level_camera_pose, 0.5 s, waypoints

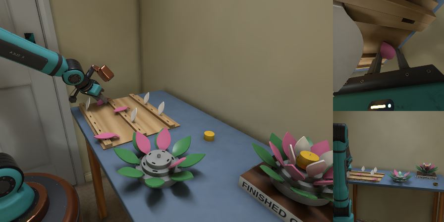R -316 378 922, 27 77 58, -89 -3 46, 39. Camera 406, 1 42 91, 100 -2 0
R421595480527577558411497546039

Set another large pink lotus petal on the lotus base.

R422589479528577558412497547036
